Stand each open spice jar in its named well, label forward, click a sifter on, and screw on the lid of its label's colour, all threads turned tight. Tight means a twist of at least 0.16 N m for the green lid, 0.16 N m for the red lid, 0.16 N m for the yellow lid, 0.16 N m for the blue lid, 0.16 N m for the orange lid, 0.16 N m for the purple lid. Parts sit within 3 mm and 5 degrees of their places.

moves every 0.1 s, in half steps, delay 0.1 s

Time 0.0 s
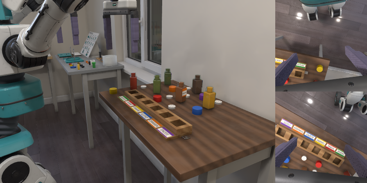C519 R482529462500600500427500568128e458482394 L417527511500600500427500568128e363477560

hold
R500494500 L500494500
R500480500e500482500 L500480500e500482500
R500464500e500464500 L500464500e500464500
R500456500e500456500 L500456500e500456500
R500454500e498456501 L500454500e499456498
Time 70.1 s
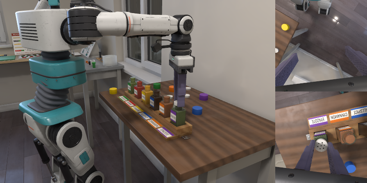C519 R534572432502600500491500600033e465502401 L421513589500600500410500543128e359469623

R500516500
R498508501
R498502501501500502521
R500500500
hold
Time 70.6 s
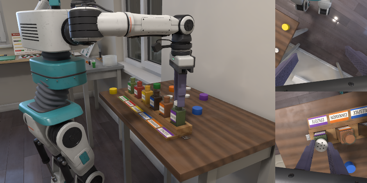C519 R534572432501600500491500600033e465502401 L422513589500600500410500543128e359469623

R498500501
hold
hold
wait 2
R500488500
R501476502
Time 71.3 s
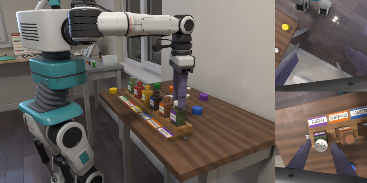C519 R533572432500600500491500600054e465502401 L422513589500600500410500543128e359469623

R503468508e506502501
R506468520e514504503
R517480551e538502511
R525496582e564506520
R532508603
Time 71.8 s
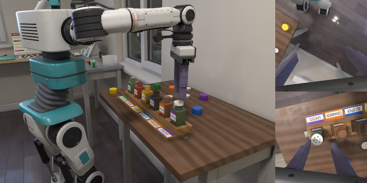C519 R535565438500600501491500600054e469502402 L422513589500600500410500543128e359469623

R534514614
R535522618
R536530617
R536534617
R536534617
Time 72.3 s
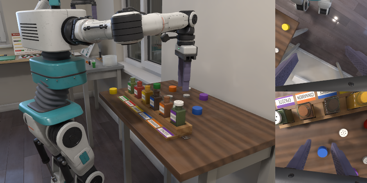C519 R545570469500600500491500600054e494506414 L422513589500600500410500543128e359469623

R535534618
R535534618
R536534617
R537534615e554528604
R535532608e541518600
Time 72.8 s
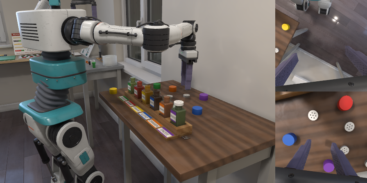C519 R554579502499600500491500600054e515516439 L422513589500600500410500543128e359469623

R531526595
R520518563
R512508533
R505502511
hold
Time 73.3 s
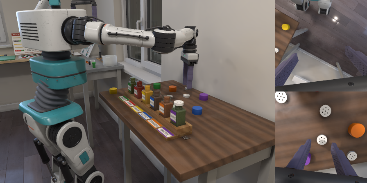C519 R561586524500600500491500600054e522520460 L422513589500600500410500543128e359469623

R501500497500500500500
hold
R500500500
R500502500
R500510500
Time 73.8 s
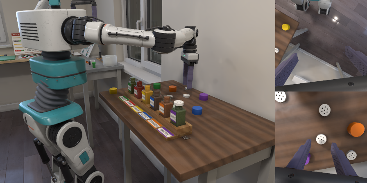C519 R561586524500600500491500600054e522520460 L422513589500600500410500543128e359469623

R500522500
R500542500
R500558500
R500552500
R500532500500500500469
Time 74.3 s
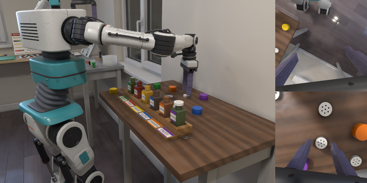C519 R561596524500600500491500600054e521523460 L422513589500600500410500543128e359469623

R500514500
R500506500
hold
hold
hold
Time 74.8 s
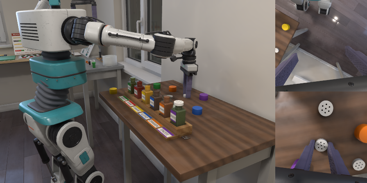C519 R561599524500600500491500600033e521524460 L422513589500600500410500543128e359469623

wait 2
R498494497
R493486490500498500500
R484470468500496500500
R471452438500492500500
R457440409500488500500
